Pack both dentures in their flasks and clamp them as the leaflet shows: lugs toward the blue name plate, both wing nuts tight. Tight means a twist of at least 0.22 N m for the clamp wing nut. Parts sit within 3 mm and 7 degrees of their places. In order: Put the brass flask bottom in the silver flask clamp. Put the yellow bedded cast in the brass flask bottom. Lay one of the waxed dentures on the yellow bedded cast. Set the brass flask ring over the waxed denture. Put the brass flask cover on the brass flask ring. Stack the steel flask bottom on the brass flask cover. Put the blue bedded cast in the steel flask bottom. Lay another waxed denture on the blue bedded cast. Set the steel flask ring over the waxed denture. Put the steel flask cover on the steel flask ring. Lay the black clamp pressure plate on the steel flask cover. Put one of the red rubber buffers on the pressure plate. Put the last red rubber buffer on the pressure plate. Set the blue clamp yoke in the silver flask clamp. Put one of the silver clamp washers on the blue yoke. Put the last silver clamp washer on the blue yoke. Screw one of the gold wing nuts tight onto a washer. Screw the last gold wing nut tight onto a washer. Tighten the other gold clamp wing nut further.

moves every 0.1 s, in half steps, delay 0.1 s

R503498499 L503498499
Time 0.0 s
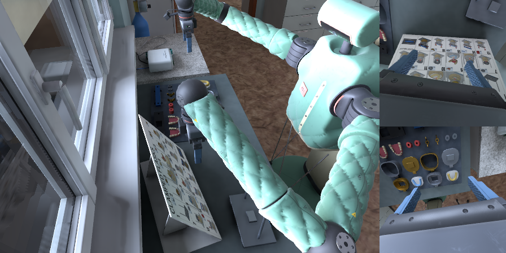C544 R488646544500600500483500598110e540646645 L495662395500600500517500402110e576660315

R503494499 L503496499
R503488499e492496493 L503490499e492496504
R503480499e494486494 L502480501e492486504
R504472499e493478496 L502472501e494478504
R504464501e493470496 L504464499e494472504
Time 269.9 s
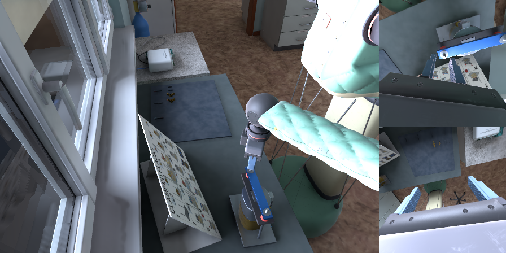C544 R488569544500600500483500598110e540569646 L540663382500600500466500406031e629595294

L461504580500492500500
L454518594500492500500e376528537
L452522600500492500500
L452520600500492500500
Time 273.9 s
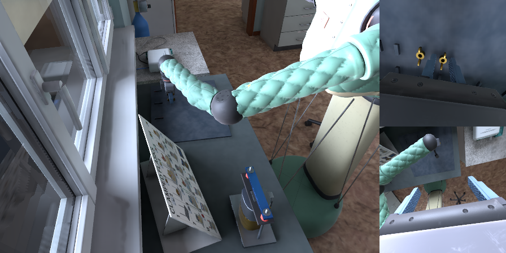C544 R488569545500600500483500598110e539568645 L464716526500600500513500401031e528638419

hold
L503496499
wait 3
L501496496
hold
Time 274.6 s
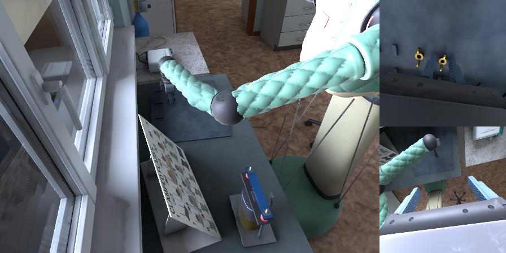C544 R488569545500600500483500598110e539568645 L464716526500600500513500401031e528638418

hold
hold
L503496499500500500469
hold
hold
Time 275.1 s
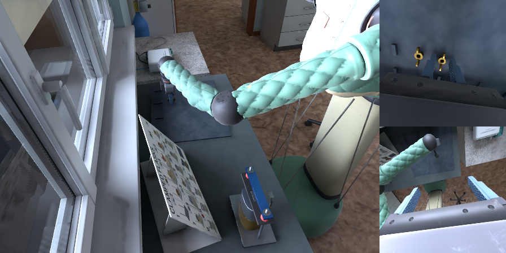C544 R488569545500600500483500598110e539568645 L464716526500600500513500401018e528638418

hold
hold
hold
L508470490e494486500
L512442477499496502500
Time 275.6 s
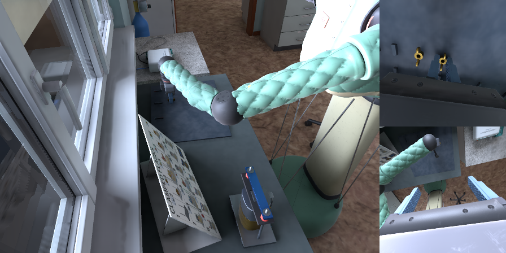C544 R488569545500600500483500598110e539568645 L464714526500600500513500401016e527637417

L523432449500486500500
L535442421500474500500
L543456403501468498500e515498404
L548466396501466498500e521500399
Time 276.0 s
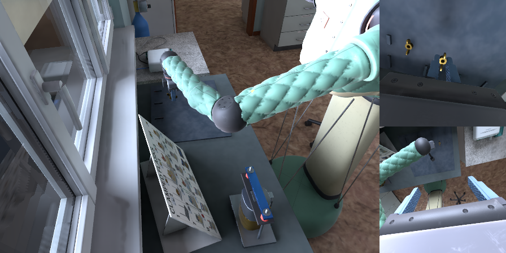C544 R488569545500600500483500598110e539568645 L470703512499600500527500404016e528634400

L548472394501468498500e527502401
L548472394500468500500e533504401
L548472396500466500500e536500405
L548474396499466497500
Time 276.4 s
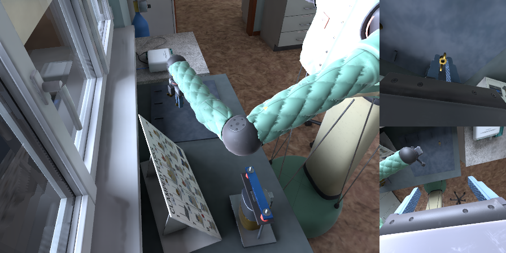C544 R488569545500600500483500598110e540569645 L480697491499600500549501413016e536633377

L548472394499468497500
L548472394501468498500
L548472394500468500500e551494410
L546474393500466500500e554490413
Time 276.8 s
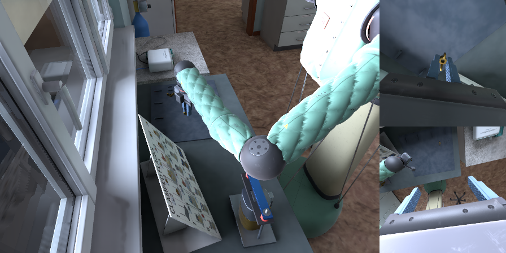C544 R488569545500600500483500598110e540569645 L489692469499600500568501427016e547632356

L548474396499468497500e558490416
L548472394501468498500e564490416
L548472396500468500500e567490419
L548472396500466500500e571486420
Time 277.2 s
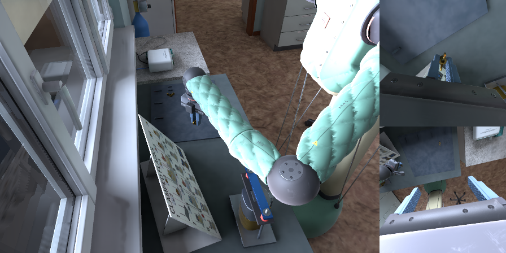C544 R488569545500600500483500598110e540569645 L499686448499600500583501444016e561629337

L548472396499468497500e571484427
L546470393499468497500e575478426
L548474396500468500500e581476428
L548472396500466500500e584474431
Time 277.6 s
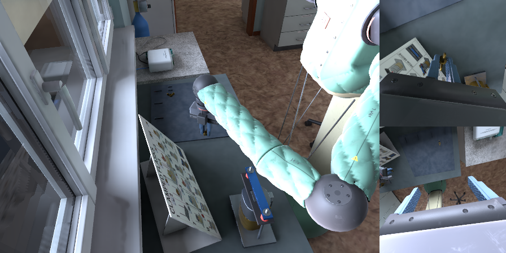C544 R488569545500600500483500598110e540569646 L508681426499600500594501465016e578625320

L548472396500468500500e584472439
L546472395500468500500e587470443
L546472395500468500500e592470444
L548472396501468498500e593466449
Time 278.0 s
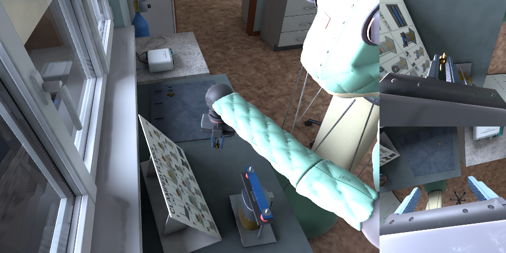C544 R488569545500600500483500598110e540569646 L518675405499600500599501488016e598618307

L548472396501468498500e594462453
L548472394500466500500e596458458
L547472398500468500500e594460466
L548470396500468500500e597456469
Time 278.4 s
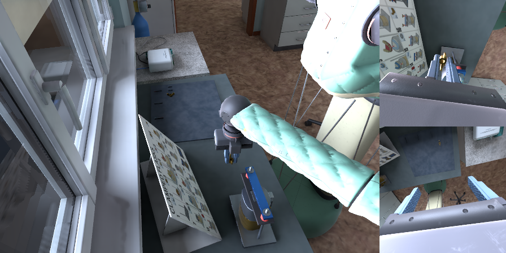C544 R488569544500600500483500598110e540569646 L528670383499600500599501512016e621608297

L548472396500468500500e595454475
L548472396498466499500
L547472398500468500500
L544472399500468500500
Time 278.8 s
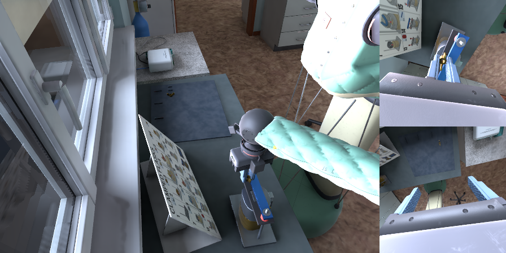C544 R488569544500600500483500598110e540569645 L537665362499600500594500534016e643598292

L543476403500470500500
L539486416498472499500
L529504438498480499500
L518520464500490500500
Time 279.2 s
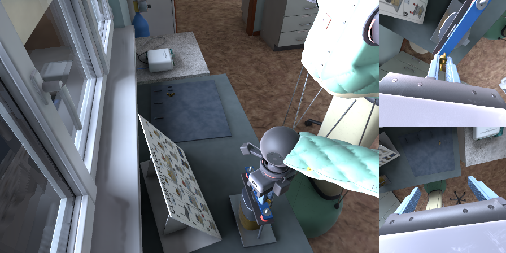C544 R488569544500600500483500598110e540569645 L545663344500600500586500552016e659590292

L508518488500496500500
hold
L501496503
hold
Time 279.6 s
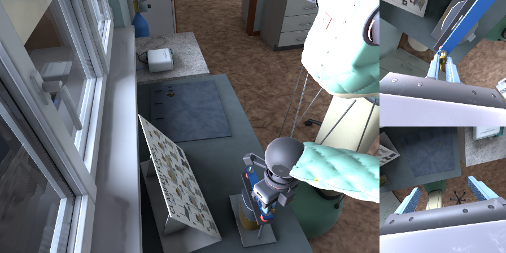C544 R488569544500600500483500598110e540569645 L546665342500600500585500553016e661590292

hold
hold
L501496504
hold
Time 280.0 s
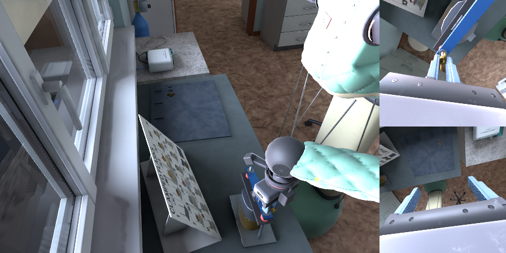C544 R488569544500600500483500598110e540569645 L546665342500600500585500553016e661590292

L501496504
hold
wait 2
L501498503
L501502503
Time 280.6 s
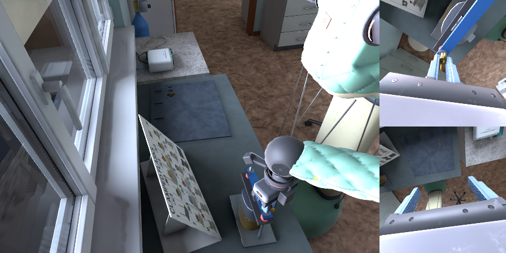C544 R488569544500600500483500598110e540569645 L546665343500600500585500553016e660590292

L501506503
L501508503
L501506503
L501504503
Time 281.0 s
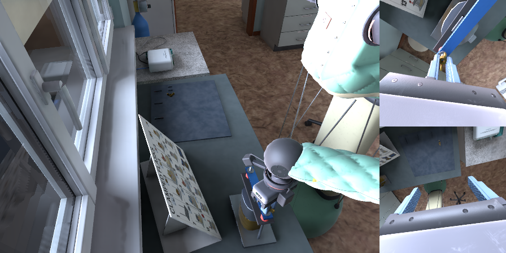C544 R488569544500600500483500598110e540569645 L546667343500600500585500553016e660590292

hold
hold
hold
L504504501
L504510501
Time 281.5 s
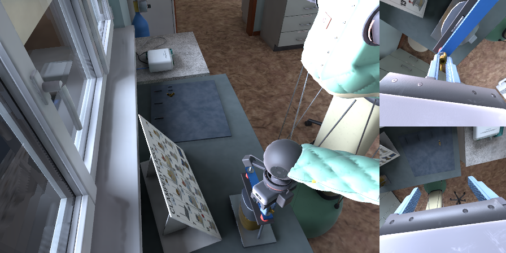C544 R488569544500600500483500598110e540569645 L546668343500600500585500553016e660591292

L502512501
L501506503
hold
hold
L503500503500544500500
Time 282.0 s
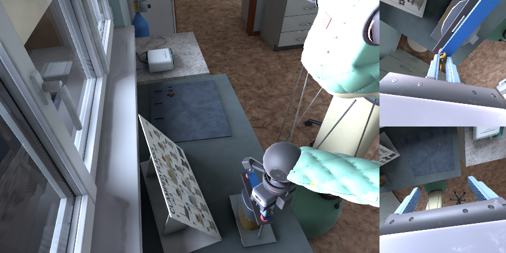C544 R488569544500600500483500598110e540569645 L546670342500600500585500553016e660591292

L504500501500588500500
L502500501500612500500
L502500501500614500500
L502500501500614500500
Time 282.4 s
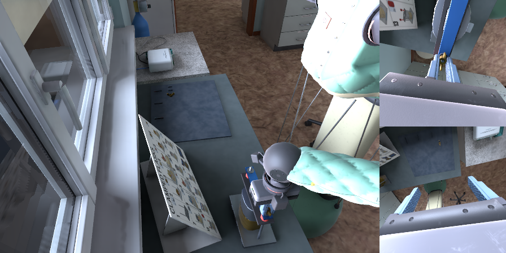C544 R488569544500600500483500598110e540569645 L546670342500600500600500498016e660591292

L502500501499614502500
L502500501497614501500
L504500501498616499500
L504500501498616499500
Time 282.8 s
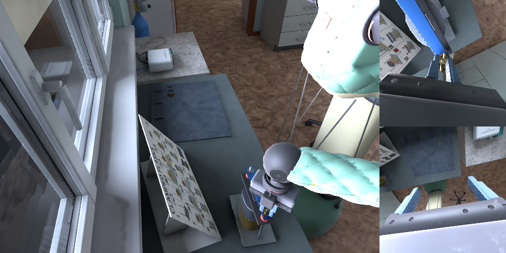C544 R488569544500600500483500598110e540569645 L545670343499600500567500426016e660591292

L504500501500612500500
L504500501500614500500e484502499
L504500501498612499500
L502500501498614499500
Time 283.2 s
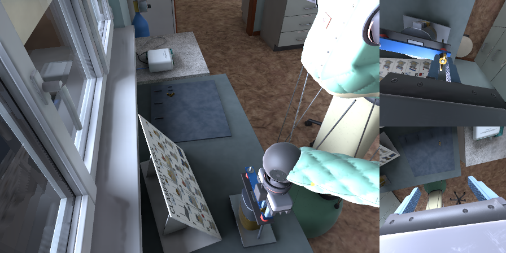C544 R488569544500600500483500598110e540569645 L545670343500600500495500400016e659591292

L502500501498612499500
L504500501500612500500
L504500501500616500500
L504500501497612501500
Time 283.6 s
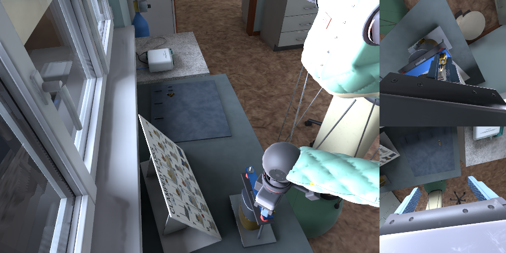C544 R488569544500600500483500598110e540569645 L545670343500600501424500434016e659591292

L504500501497612501500
L502500501498612499500
L502498501500614500500
L502498501500612500500
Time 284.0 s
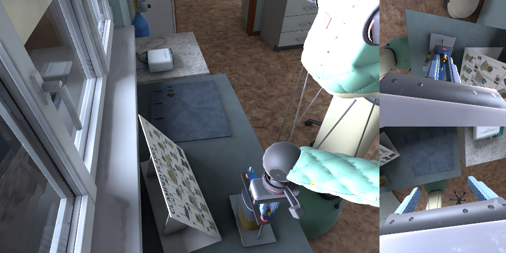C544 R488569544500600500483500598110e540569645 L546670343500600500400500507016e659591292

L504498501500614500500
L502498501499612502500
L502498501499610502500
L502498501497612501500
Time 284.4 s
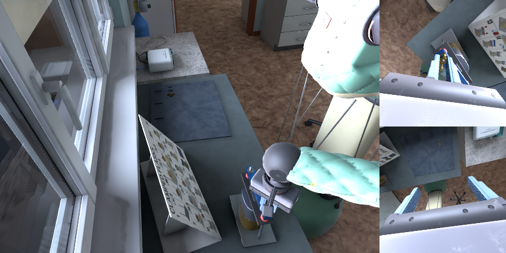C544 R488569544500600500483500598110e540569645 L546670343500600501436500577016e660591292

L502498501497606501500
L502498501500566500500
L501498503500526500500
hold
